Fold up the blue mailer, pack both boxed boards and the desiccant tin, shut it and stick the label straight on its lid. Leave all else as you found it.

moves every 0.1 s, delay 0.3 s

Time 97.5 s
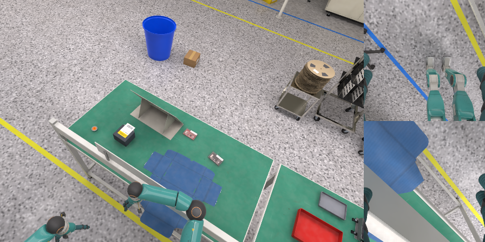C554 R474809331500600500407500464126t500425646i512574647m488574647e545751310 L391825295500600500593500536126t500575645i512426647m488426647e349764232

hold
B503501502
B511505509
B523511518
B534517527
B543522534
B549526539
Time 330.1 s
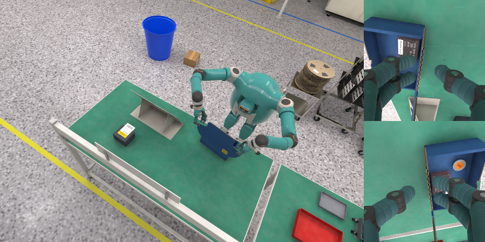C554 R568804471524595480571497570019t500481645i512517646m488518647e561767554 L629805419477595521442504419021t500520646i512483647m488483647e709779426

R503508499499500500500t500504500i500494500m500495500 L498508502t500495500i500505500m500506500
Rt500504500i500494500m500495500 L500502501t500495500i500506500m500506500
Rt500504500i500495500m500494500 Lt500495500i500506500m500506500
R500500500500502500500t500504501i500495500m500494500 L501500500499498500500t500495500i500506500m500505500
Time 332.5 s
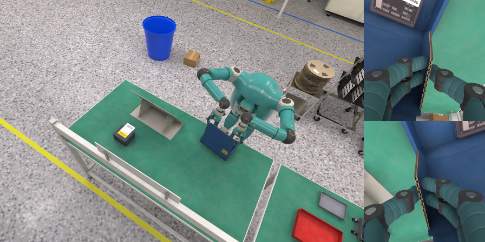C554 R586809468476596488543499410000t500490645i512503646m488507647e570755543 L624810436494596474596499472000t500510645i512497645m488494647e699768431

R501499497500508499500 L497500500500492500500
hold
R500500500
hold
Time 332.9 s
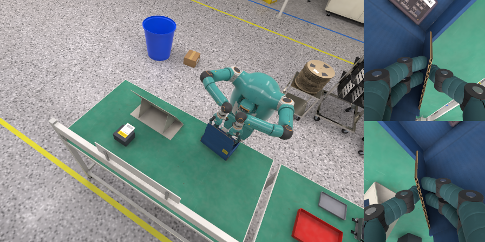C554 R587810466475597495520500402000t500490645i512503646m488507647e573755538 L622810437501597475600498497000t500509645i512496645m488493647e694763434

R499500501500496500500t500513494i500493497m500489495 L502501500500505500500t500488494i500507497m500512495
R497500505500483501500t500502499i500499499m500498499 L507501499499518501500t500498499i500501499m500502499
R495500509499472501500t500499500i500501500m500501500 L510501497499530501500t500501500i500499500m500499500
R494500511499467501500t500498500i500502500m500502500 L511501496499534501500t500502500i500497500m500497500
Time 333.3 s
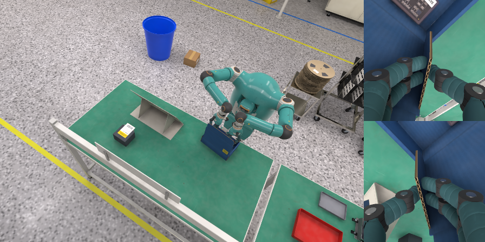C554 R587810466475597494523499403000t500490645i512503646m488507647e573755538 L622811437500597474600498494000t500509645i512496645m488493647e694763433

R492501510499466501500t500497500i500504500m500503500 L511501494499534501500t500503500i500496500m500496500
R491500508499467500500t500494499i500509500m500508499 L510500493499534501500t500506500i500492501m500491500
R491498507499468499500t500487500i500515501m500512500 L509498493500533501500t500513500i500486501m500488500
R492494507500472499500t500487500m500510500e491501521 L509493494500529501500t500513500e524499496
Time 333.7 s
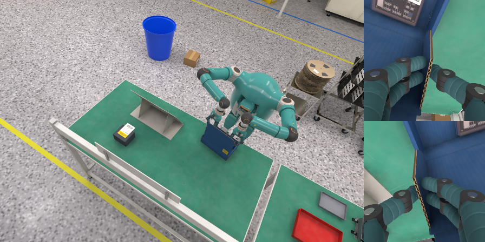C554 R584810470479596481564499423003t500487645i512506646m488509647e566757549 L627811435487596476586499449004t500513645i512494645m488491647e706765429

R495486507500479499500t500494500 L509486496500521501500t500506500
R498475509500490499500t500501500i500504500 L509475500501512500500t500499500i500496500
R498468510501502496500 L510471500504500500500
R495470510503514489500 L513480494511487499500
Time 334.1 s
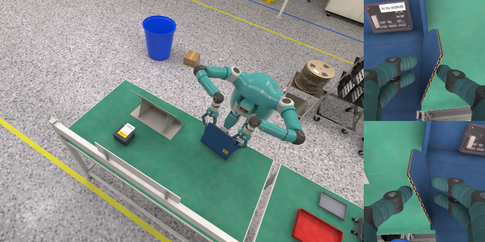C554 R581807473489596473590498456028t500474645i512519647m488520647e562758558 L630808433476596484558500418028t500526645i512481646m488480647e716766427

R491474508505522483500 L513491487517477498500
R489479506505525481500 L508494484520473499500
R489483505505526481500e501495503 L502492484520473499500
R489485504505527481500 L497488486520473499500
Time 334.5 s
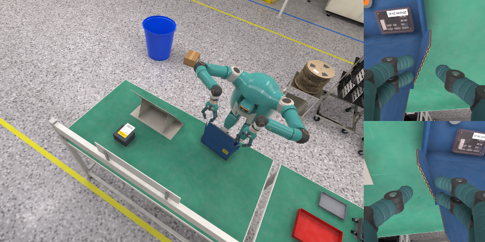C554 R580793478500597477580486441026t500477645i512521647m488521647e563754561 L635799431479598495569511429026t500522645i512479646m488479647e719763427

R491485502506528481500 L493484489520473499500
R494489499506527480500 L491483489520473498500e487495503
R497491494505527481500 L491483489520473499500
R500493491505527481500 L492485491519473499500
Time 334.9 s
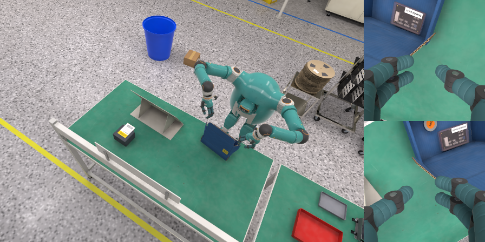C554 R575786480520596480544473414026t500478645i512521647m488521647e563753562 L635794425479596517591526469026t500522645i512479646m488479647e716763427

R503495488505527481500 L491486494519473499500
R504497485505527481500e500503498 L490488498520473499500
R505497484505527481500 L489491503520473499500
R507498483505527481500 L488494509520473499500
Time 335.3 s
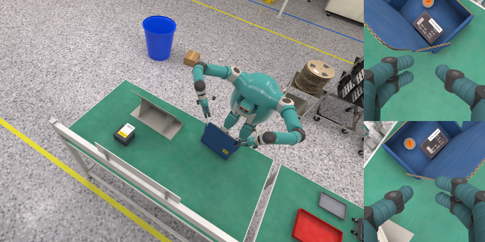C554 R576783476539588474497473404026t500478645i512521647m488521647e562755560 L630786422470589535595525516026t500522645i512479646m488479647e712762428

R507500482505527481500 L487497513520473499500
R507498482505527481500 L487496514520473499500
R506498485504523484500 L489496513517477499500e516503497
R503500493502512491500e498500505 L495499507509488499500
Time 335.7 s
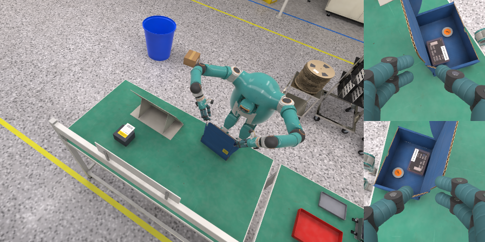C554 R578781468551577462453488413026t500478645i512521647m488521647e562758560 L625783425456577545580511559026t500522645i512479646m488479647e714765427

hold
R500498500 L500498501500500501500
hold
hold
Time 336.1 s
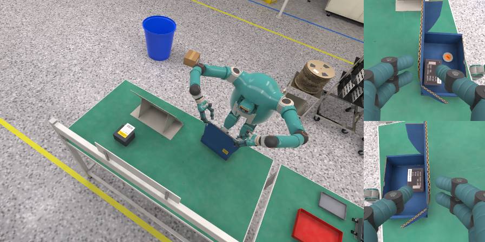C554 R580780464554570453434500425026t500478645i512521647m488521647e561758562 L622782429447571547566499575026t500522645i512479646m488479647e719766427

R503504497t500504500i500495500m500494500 L496505502501500499500t500495500i500504500m500506499
R506508493501500499500 L492509504
R506511492502500499500t500504500i500495500m500494499 L490511504501500499500t500495500i500504500m500506499
R506511492502500499500t500504500i500495500m500494499 L491510504502500499500t500495500i500504500m500505500
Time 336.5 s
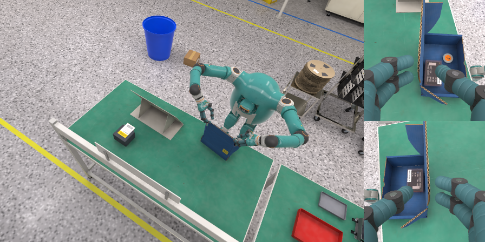C554 R580781463554570453434500425024t500478645i512520647m488520647e561758562 L621782429447571547566499575025t500521645i512480646m488480647e718766426

R507510492501500499500t500504500i500495500m500494500 L491510505502500499500t500495500i500504500m500504500
R506510492501500499500t500504500i500495500 L491510505501500498500t500495500i500504500m500504500
R506510492502500498500t500504500i500495500m500495500 L491510505501500498500t500495500i500504500m500505500
R506509493t500504500i500495500m500494500 L492510505502500499500t500495500i500504500m500505500
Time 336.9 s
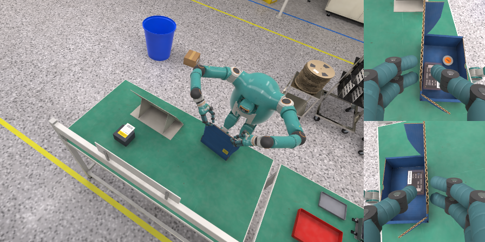C554 R583786460555570455434503425012t500484645i512514647m488513646e561761558 L617787432448570549566496575012t500515645i512485646m488487646e715768426

R504506496t500504500i500495500m500494500 L495507502t500495500i500505500m500505500
Rt500504500i500494500 Lt500495500i500505500m500505500
Rt500504501m500499500 Lt500501500i500505500m500500499
Rt500503498i500497498m500495497 L500500501499500501500i500505500m500500499
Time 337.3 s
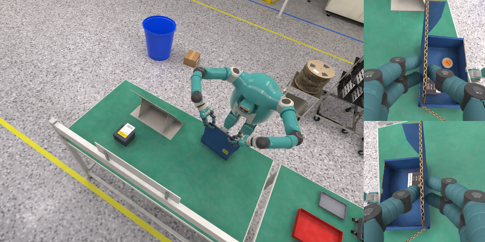C554 R585789457557570456434506425002t500488645i512508647m488507647e562762555 L614791433450570550566493575002t500510646i512490646m488491647e712770427

R503500503495500504500t500511494i500491495m500489494 L503500504494500504500t500491496i500504498m500507497
R506501507489500509500t500518489i500486492m500484492 L506500507489500508500t500482492i500509495m500513495
R508501511483500514500t500520489i500486492m500484492 L509501511483500514500t500477488i500514492m500517493
R509502513479500518500t500519490i500485493e492494541 L510502512479500518500i500515492e545498500
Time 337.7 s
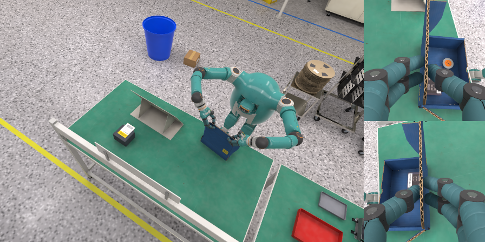C554 R586790457555570454434502425000t500490645i512506646m488505646e561762557 L614791434448571548566498575000t500510646i512493647m488492646e714770426

R509505513476500520500i500485492m500485493e494494545 L511505512476500520500i500516492
R509508513474500521500i500484492e497494542 L511507512474500521500
R507509511478500518500 L509509510478500517500i500518491
R504510508484500514500 L506509507484500513500
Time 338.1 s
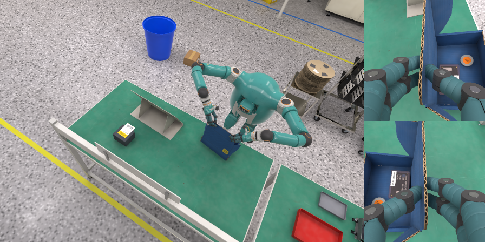C554 R590790462537565433439463430000t500491644i512507646m488504646e558760574 L618791438430566526561537570000t500507645i512491647m488494646e732769426

R501511505486500513500t500517491i500481491m500486493e501497516 L504510504486500511500
R501512504487500513500e500501511 L504511503486500511500t500482490e517499505
R501513504487500512500e496515510 L504511503486500511500e515503504
R501513503487500511500e493529508 L503512503486500510500e512515501
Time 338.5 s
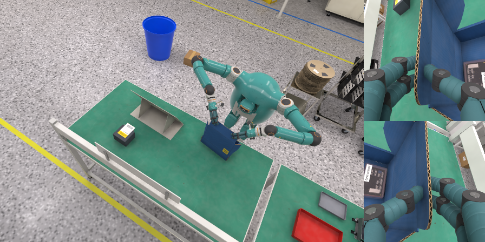C554 R593791465523550416452431446000t500492644i512508647m488504646e559758585 L621793442415552510548568556000t500506645i512490647m488494646e745769428

R500513502487501511500e492537507 L502512503486500510500e509527499
R500513502486501512500e493542506 L502512502486500511500e509534499
R500513502485501513500e495545505 L502512502485500512500m500517491
R499513501482501514500 L502513502483500515500
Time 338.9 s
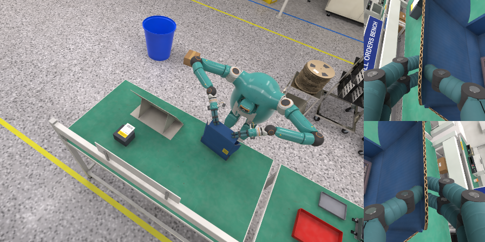C554 R595795468516536408466414461000t500492644i512506646m488505646e557768589 L623796444407537500534586539000t500506645i512491646m488493647e750775429

R499515501480501515500 L501514502481500516500
R498513500484501513500 L501513501484499513500
R498508499492502507500 L500507499492499507500
Ri500484492m500484492
